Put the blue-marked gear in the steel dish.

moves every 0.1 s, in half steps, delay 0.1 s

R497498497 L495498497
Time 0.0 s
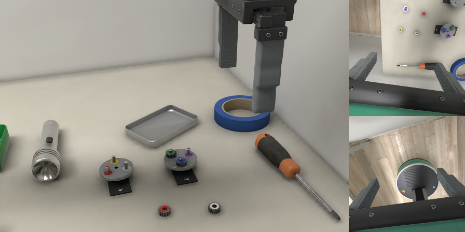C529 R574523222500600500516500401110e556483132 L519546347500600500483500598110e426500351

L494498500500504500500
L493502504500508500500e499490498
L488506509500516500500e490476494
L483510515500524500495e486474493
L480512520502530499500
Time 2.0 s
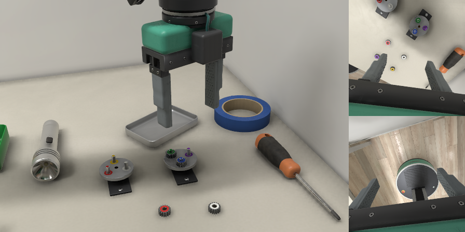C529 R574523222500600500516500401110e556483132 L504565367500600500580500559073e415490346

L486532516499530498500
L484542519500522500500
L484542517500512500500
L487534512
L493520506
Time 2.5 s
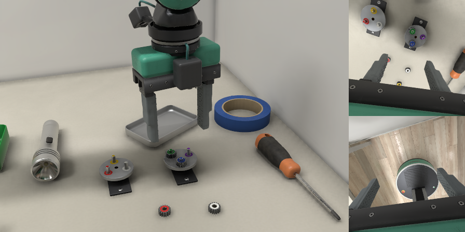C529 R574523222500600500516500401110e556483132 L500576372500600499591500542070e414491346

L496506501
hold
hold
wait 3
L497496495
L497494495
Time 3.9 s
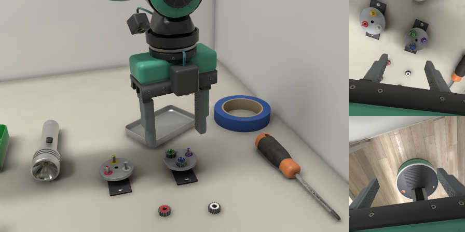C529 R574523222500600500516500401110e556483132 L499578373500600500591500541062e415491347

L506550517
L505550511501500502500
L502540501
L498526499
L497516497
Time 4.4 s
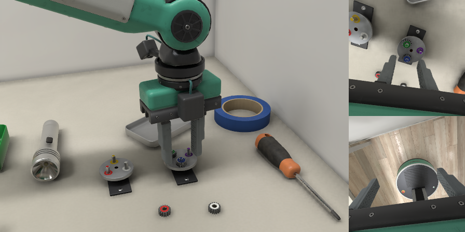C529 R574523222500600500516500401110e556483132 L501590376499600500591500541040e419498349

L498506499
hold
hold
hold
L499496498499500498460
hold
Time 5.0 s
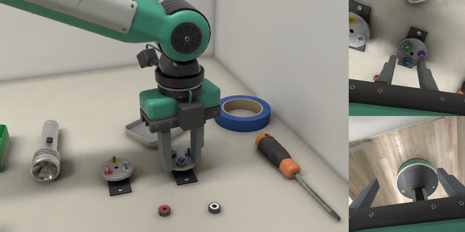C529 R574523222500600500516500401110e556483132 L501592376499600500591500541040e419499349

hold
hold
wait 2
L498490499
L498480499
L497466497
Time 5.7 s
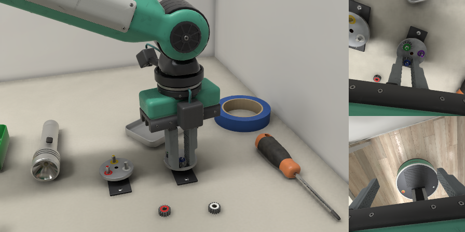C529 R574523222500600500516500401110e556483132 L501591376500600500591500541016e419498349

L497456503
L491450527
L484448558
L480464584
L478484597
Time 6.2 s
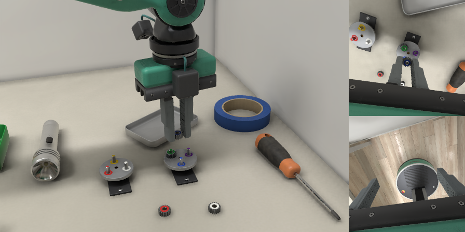C529 R574523222500600500516500401110e556483132 L499581382500600500591500541016e417495348

L475500604
L475508602
L476522591502498501500
L479536572
L488540542
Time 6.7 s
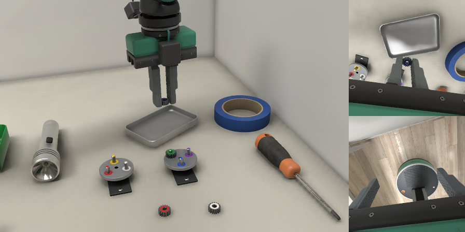C529 R574523222500600500516500401110e556483132 L492582411500600499591500542016e424508351

L494534516
L496518501
hold
hold
hold
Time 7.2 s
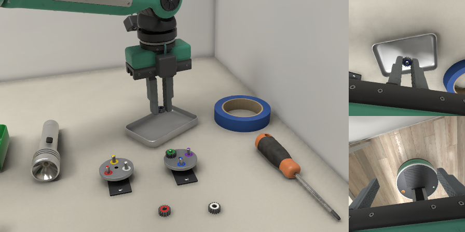C529 R574523222500600500516500401110e556483132 L491589415499600500591500542016e425511352

L499508498
L501520498
L499528498499502498500
L499530498
L498522499
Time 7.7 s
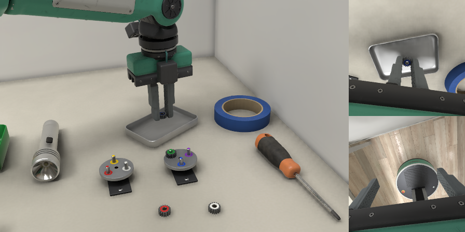C529 R574523222500600500516500401110e556483132 L492594415500600500591500541016e427513352

L498514499
L497506497
hold
hold
hold
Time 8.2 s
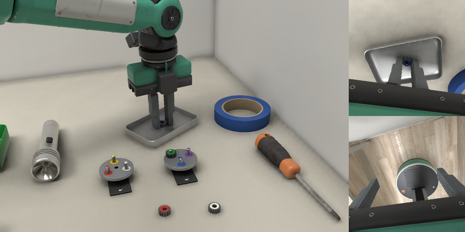C529 R574523222500600500516500401110e556483132 L492597415500600500591500541016e427514352

L499498498500500500513
hold
hold
hold
hold
hold
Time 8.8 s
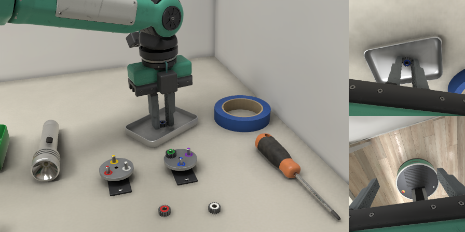C529 R574523222500600500516500401110e556483132 L492597415500600500591500541028e427515352

L497494497
L497484497
L497468497500500500506
L496440493
L494420485500500500525
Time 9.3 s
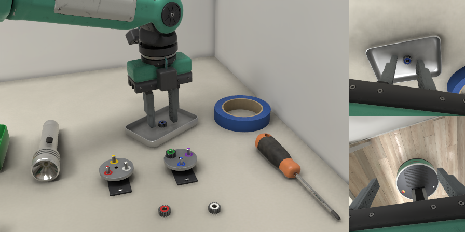C529 R574523222500600500516500401110e556483132 L492594415500600500591500541035e427513352

L490410476
L488414468500500500513
L488436470
L490462478
L495482487
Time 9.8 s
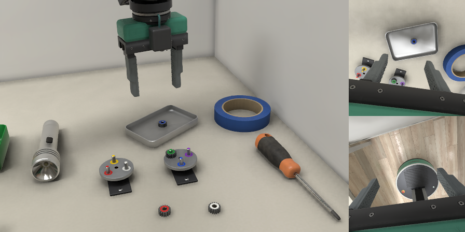C529 R574523221500600500516500401110e556483132 L490574409500600500591500541069e420500350

hold
hold
hold
hold
hold
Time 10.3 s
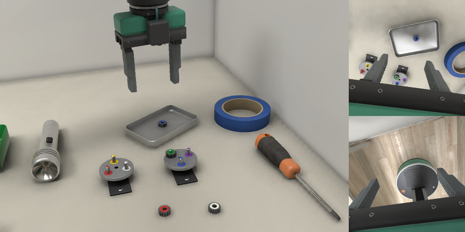C529 R574523222500600500516500401110e556483132 L489572408500600500591500541069e418498349

hold
hold
hold
hold
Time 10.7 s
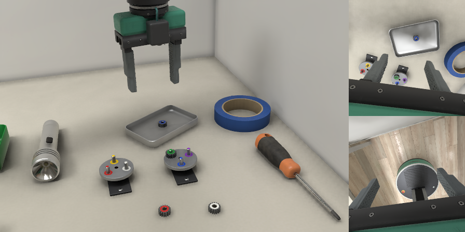C529 R574523222500600500516500401110e556483132 L489572408500600500591500541069e418498349

hold
hold
hold
hold
hold
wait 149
done
